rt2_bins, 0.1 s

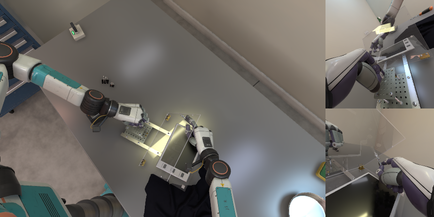R 532 -40 41, -10 57 -82, 70 62 35, 0, tips 33 78 94, 28 114 114, 5 29 74, -8 26 69, -19 29 65. L 409 99 70, 17 -30 -94, -66 67 -33, 0, tips 21 -44 80, 20 -40 115, 6 -36 87, -9 -31 78, -20 -32 71. Camera 362 -181 886, 18 32 -93, 76 -64 -8

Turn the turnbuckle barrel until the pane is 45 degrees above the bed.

0 125 127 127 128 128 128 255 128 128 128 128 129 127 128 128 128 128 128 128 128 128 128 128 128 128 128 128 128 255 128 128 128 128 127 129 128 128 128 128 128 128 128 128 128
